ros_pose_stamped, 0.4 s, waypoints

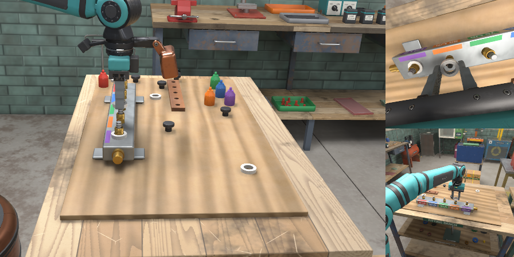R 670 -200 114, 0 0 -100, -7 100 0, 35. Camera 788 -1309 525, 5 92 -40, 100 -4 5
pose: {position: {x: 0.6700, y: -0.1999, z: 0.1139}, orientation: {x: 0.034, y: -0.999, z: 0.000, w: 0.002}}
gripper: {position: 0.0346}

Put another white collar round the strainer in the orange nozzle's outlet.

pose: {position: {x: 0.6706, y: -0.1995, z: 0.1026}, orientation: {x: 0.034, y: -0.999, z: 0.000, w: 0.002}}
gripper: {position: 0.0270}
